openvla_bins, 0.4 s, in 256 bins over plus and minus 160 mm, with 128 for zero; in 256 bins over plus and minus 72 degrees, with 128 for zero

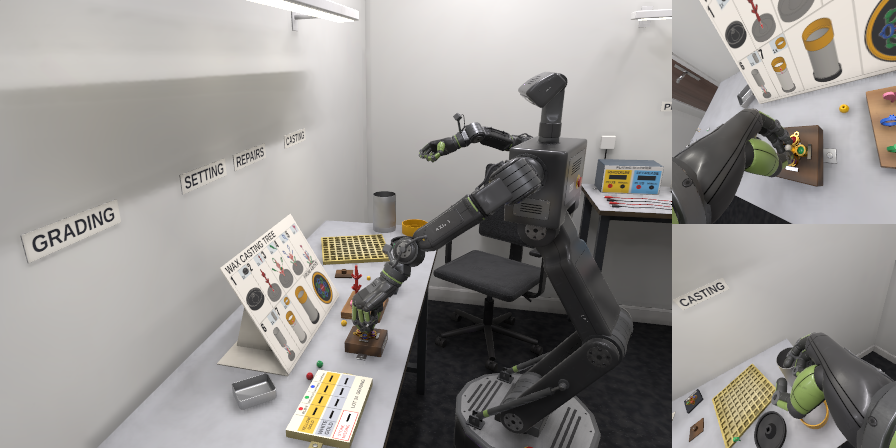R 354 -258 1906, -67 70 -22, -53 -25 81, 8, tips 18 30 106, 18 64 107, 6 43 74, -10 40 66, -21 39 59. L 83 262 1212, 5 95 32, 97 -12 23, 1, tips 16 -41 123, 23 -62 126, 6 -52 123, -10 -40 63, -21 -39 57. Base. Camera 697, -3 -95 -32

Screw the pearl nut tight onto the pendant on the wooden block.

127 128 129 128 128 128 22 128 128 128 128 128 128 128 128 128 128 128 128 128 128 128 127 128 127 129 155 137 0 127 127 128 128 130 128 128 129 128 128 128 126 128 128 126 128 128 128
